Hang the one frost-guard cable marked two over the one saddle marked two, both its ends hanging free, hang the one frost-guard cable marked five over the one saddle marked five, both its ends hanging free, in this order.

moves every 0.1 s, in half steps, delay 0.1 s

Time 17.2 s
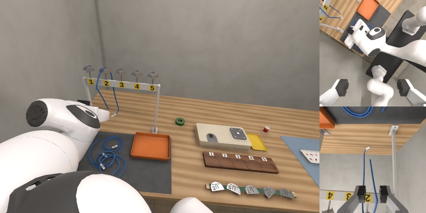C536 R435620381508567574400505507022e485548251 L425514333522597508554495416080e335530271

R517572439467484501500
R516576446469482500500
R518582452469482500500
R519584455467484501500
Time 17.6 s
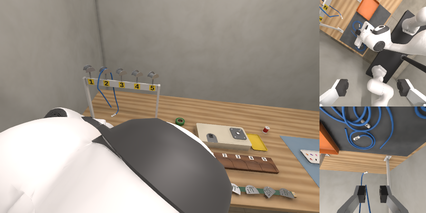C536 R439637369499582557400504492022e495539260 L425514333522597508554495416080e335530271

R519584457467484501500
R518580460469484500500
R514562467475486501500
R508540477484490502500
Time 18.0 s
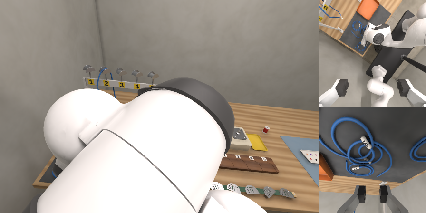C536 R443654360494593537402502479022e500536273 L425514333522597508554495416080e335530271

R505520488490496501500
hold
hold
hold
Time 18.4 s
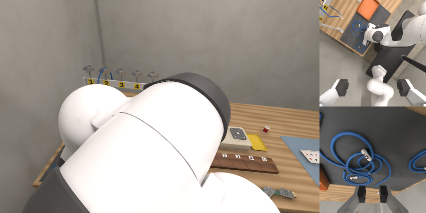C536 R443657359493594533403500478022e500536276 L425514333522597508554495416080e335530272

hold
R498520509500500500494
R494540516
R495548518
R496542516
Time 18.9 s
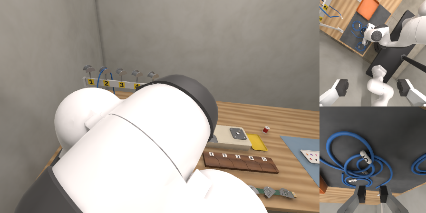C536 R442663361493594533403500478017e494540279 L424514333522597508554495416080e335530272

R497536511
R498528507
R499520504
R501516504
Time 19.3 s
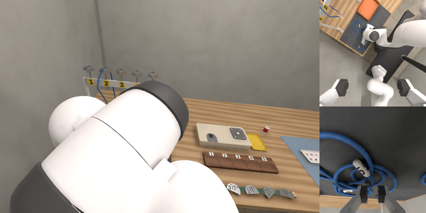C536 R442670363493594533403500478016e490544283 L425514333522597508554495416080e335530272

hold
R500502500
hold
R500500500500500500484
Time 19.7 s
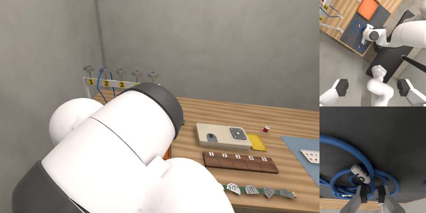C536 R442671363493594533403500478016e489545284 L425514333522597508554495416080e335530272

hold
hold
hold
hold
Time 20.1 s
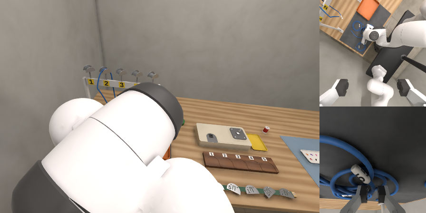C536 R442671363493594533403500478007e489545284 L425514333522597508554495416080e335530272

hold
hold
hold
R501474498501490498500
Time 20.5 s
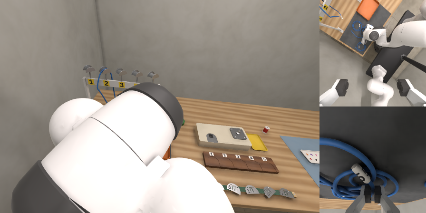C536 R442671363493594533403500478005e489545284 L425514333522597508554495416080e335530272

R503448495501480496500
R505430495501478496500
R505428495500476494500e565458486
R504424493500474494500e575460492
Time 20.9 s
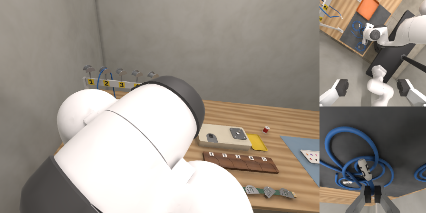C536 R443660362491594533407503463005e500537280 L425514333522597508554495416080e335530272

R507424494502472493500e579464495
R507422494502472493500
R507420496500472494500
R510416499500472494500
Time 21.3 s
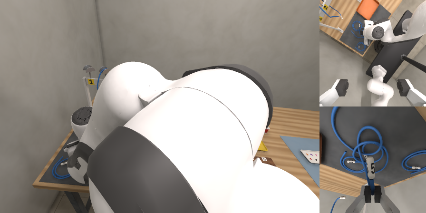C536 R444643361488594532418509444005e520529281 L425514333522597508554495416080e335530272

R511412501502470493500
R511410501502468493500e601496514
R510410499502468493500e589500507
R510408499502468493500e582506504
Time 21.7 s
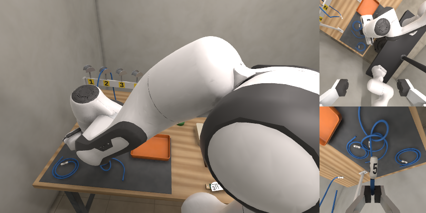C536 R446623361485594531434514426005e543528284 L425514333522597508554495416080e335530271

R511412501502470493500
R508428500503476495500
R504446499501482496500
R502470499
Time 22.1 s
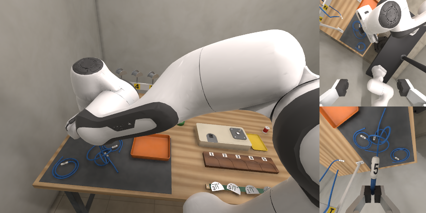C536 R448606361483594530452519414005e555530285 L425514333522597508554495416080e335530272

R501490502
R498500501
R498500501502500499500
R500500500
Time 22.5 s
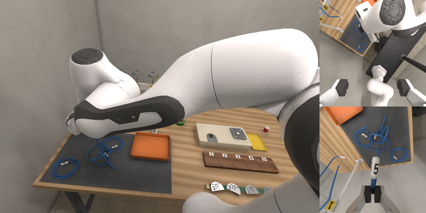C536 R448604361483594529454519413005e556530285 L425514333522597508554495416080e335530272

hold
hold
R500474500
R499448502
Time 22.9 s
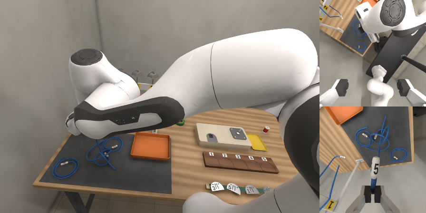C536 R448602361483594530454520413005e557530285 L425514333522597508554495416080e335530272

R501432504e514502496
R499428502e511502495
R499424502e508502498
R499426504e504500499
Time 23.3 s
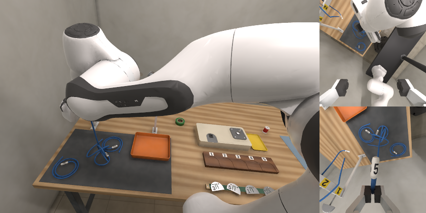C536 R448586362483594530454519413005e560531285 L425514333522597508554495416080e335530272

R499436502e501500498
R501452502e499500498
R501474502500500500500
hold
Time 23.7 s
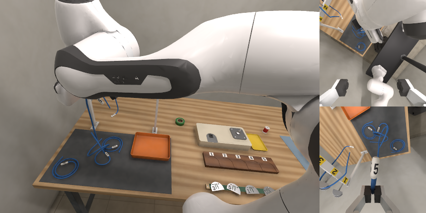C536 R449575362483594530455519413005e560531285 L425514333522597508554495416080e335530272

hold
hold
hold
hold
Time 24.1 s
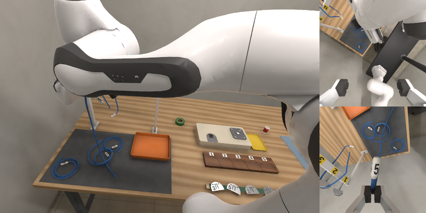C536 R448575362483594530454519413005e560531284 L425514333522597508554495416080e335530272

hold
hold
hold
hold
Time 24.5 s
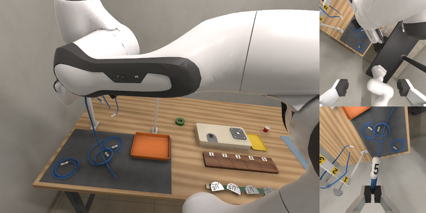C536 R448575362483594530454519413005e560531284 L425514333522597508554495416080e335530272

hold
hold
hold
R501476502502490499500
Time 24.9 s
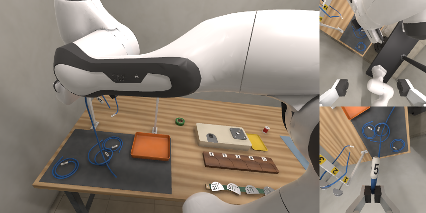C536 R448575362483594530454519413005e560531284 L425514333522597508554495416080e335530272

R501450502503482497500
R501434502503476495500
R499430502503474495500e493500504
R499426504505472495500
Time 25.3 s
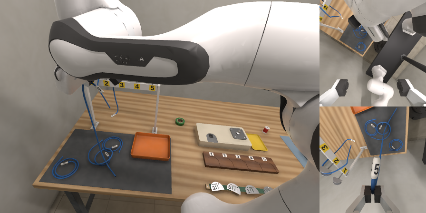C536 R448562363480594529471522407005e560531286 L425514333522597508554495416080e335530272

R499426504505470495500
R502430508507464494500
R506436513511458493500
R509448516514452492500
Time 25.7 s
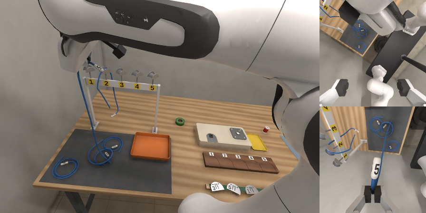C536 R449546364477593528501529404005e559532289 L425514333522597508554495416080e335530272

R509460518514450492500e504506514
R510470520514452492500e506506515
R510474520515452494500e510510520
R512478520515450494500e514512521
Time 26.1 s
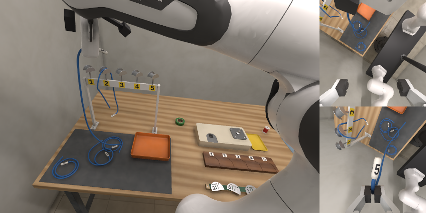C536 R451539369472592528539538416005e560533293 L425514333522597508554495416080e335530271

R514480519515450494500
R512484520515452494500
R512486520515452494500
R512488520515452494500
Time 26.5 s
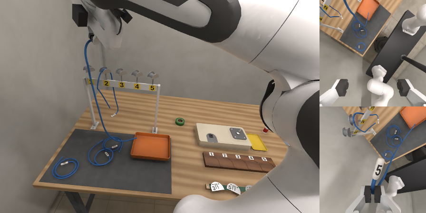C536 R454535373465590527570544443005e564537299 L425514333522597508554495416080e335530271

R512486520515450494500
R512486520514450492500
R512486520514452492500
R512486520515452494500
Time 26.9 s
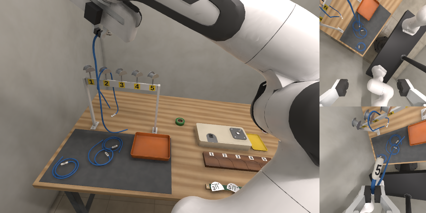C536 R457532377461589522588544480005e565541306 L425514333522597508554495416080e335530271

R514486521515452494500
R511488518511462495500
R505492511507474496500
R502496506503488497500
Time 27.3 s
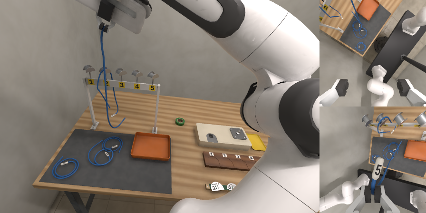C536 R459529381458589518591540511005e564544311 L425514333522597508554495416080e335530271

hold
R499500498502500499500
hold
hold
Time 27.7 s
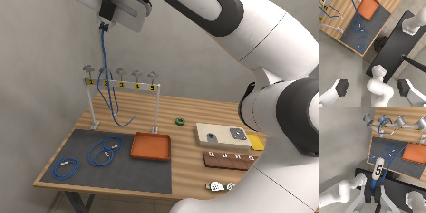C536 R459529381458589518591540513005e564544311 L425514333522597508554495416080e335530272

hold
hold
R500500500500498500500
hold
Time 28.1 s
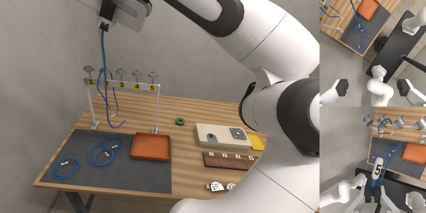C536 R459529381458589518591540514005e564544311 L425514333522597508554495416080e335530272

hold
hold
hold
hold
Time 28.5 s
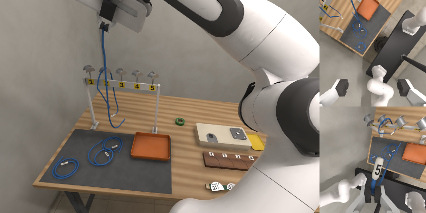C536 R459529381458589518591540514005e564544311 L425514333522597508554495416080e335530272

hold
hold
hold
hold
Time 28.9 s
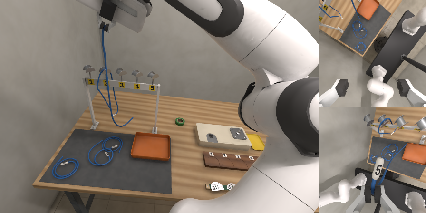C536 R459529381458589518591540514005e564544311 L425514333522597508554495416080e335530272

hold
hold
hold
hold
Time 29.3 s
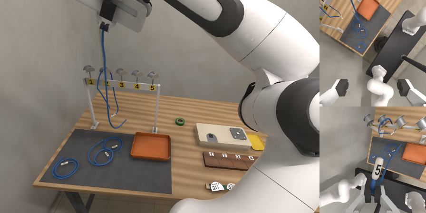C536 R459529381458589518591540514005e564544311 L425514333522597508554495416080e335530272

hold
hold
hold
hold
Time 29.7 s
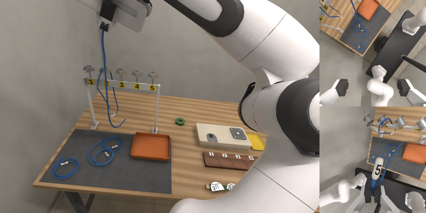C536 R459529381458589518591540514005e564544311 L425514333522597508554495416080e335530272

hold
hold
hold
hold
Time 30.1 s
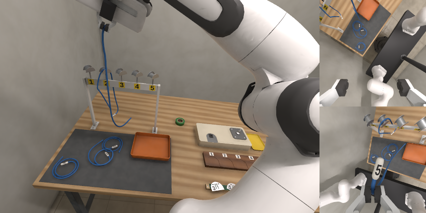C536 R459529381458589518591540514005e564544311 L425514333522597508554495416080e335530272

hold
hold
hold
hold
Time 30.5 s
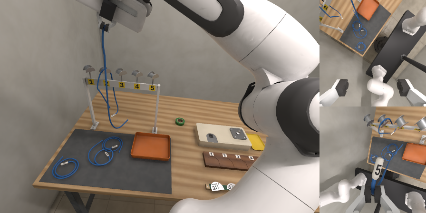C536 R459529381458589518591540514005e564544311 L425514333522597508554495416080e335530272

hold
hold
hold
hold
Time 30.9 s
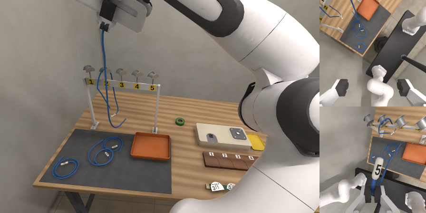C536 R459529381458589518591540514005e564544311 L425514333522597508554495416080e335530272

hold
hold
hold
hold
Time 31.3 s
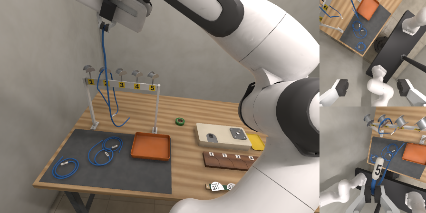C536 R459529381458589518591540514005e564544311 L425514333522597508554495416080e335530272

hold
hold
hold
hold
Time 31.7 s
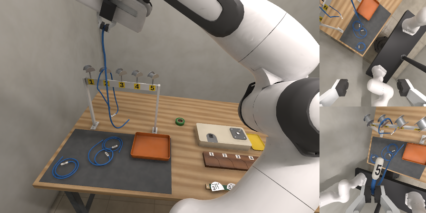C536 R459529381458589518591540514005e564544311 L425514333522597508554495416080e335530272

hold
hold
hold
hold
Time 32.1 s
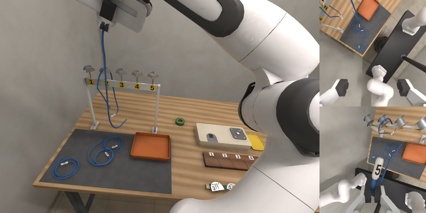C536 R459529381458589518591540514005e564544311 L425514333522597508554495416080e335530272

hold
hold
hold
hold
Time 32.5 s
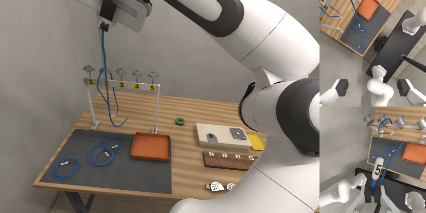C536 R459529381458589518591540514005e564544311 L425514333522597508554495416080e335530272

hold
hold
hold
hold
